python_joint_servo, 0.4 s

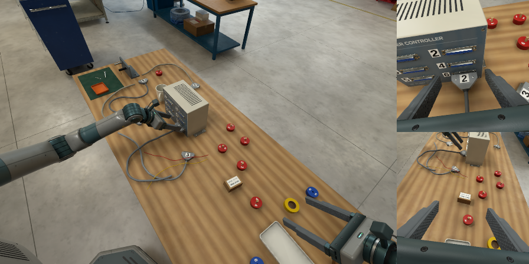R joints 42 56 -5 75 -78 100 -61, 629 -484 297, 27 74 -62, 94 -35 0, 100. L joints 42 24 -38 92 -151 67 19, 808 156 120, 69 -23 -68, -32 -95 0, 92. Torso joints 810. Camera 300 -311 878, 54 33 -77, 56 -83 4
right.servo_j([0.738, 0.971, -0.096, 1.308, -1.362, 1.753, -1.072])
right.gripper.move(0.100)
left.servo_j([0.736, 0.423, -0.660, 1.605, -2.635, 1.164, 0.338])
left.gripper.move(0.092)
torso.move(0.810)

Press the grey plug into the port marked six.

right.servo_j([0.739, 0.971, -0.096, 1.308, -1.363, 1.753, -1.071])
left.servo_j([0.834, 0.448, -0.632, 1.718, -2.565, 1.344, 0.374])
